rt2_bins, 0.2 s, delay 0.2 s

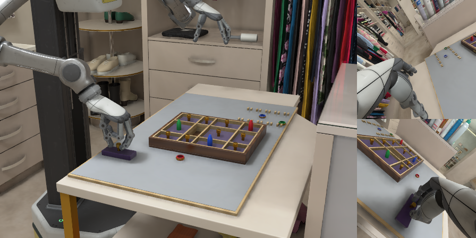R 294 -507 51, 0 0 -100, 100 -9 0, 22, tips 15 32 134, 26 69 136, 6 70 135, -11 44 71. L 475 105 242, 0 0 -100, -100 0 0, 104, tips 9 10 133, 25 -112 135, 6 -113 135, -11 -113 131. Base. Camera 701 -1606 563, -19 92 -35, 98 20 0

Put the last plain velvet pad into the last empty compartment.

0 128 128 128 128 128 128 233 128 130 128 127 125 127 128 128 128 128 128 128 128 128 128 128 128 128 0 128 128 128 128 128 128 128 128 128 128 128 128 128 128 128
